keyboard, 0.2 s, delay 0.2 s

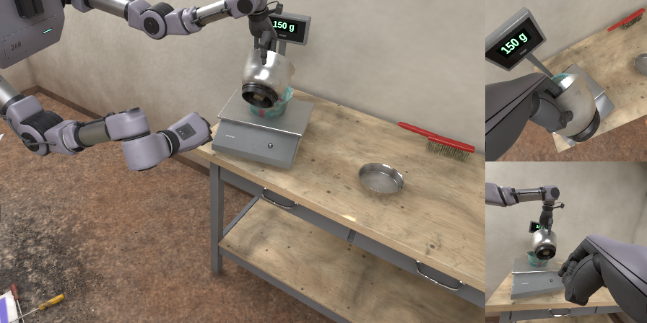R -92 619 860, 18 71 68, 72 -57 40, 0, tips 21 44 80, 20 47 124, 5 44 74, -11 40 66, -27 38 60. L 97 564 1181, -7 91 -42, -46 -40 -79, 0, tips 16 -41 122, 21 -57 124, 5 -53 125, -11 -55 122, -33 -69 109. Base. Camera 1733, 3 64 77, 100 -5 0

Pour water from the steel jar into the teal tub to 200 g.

L> d1 w2 k1
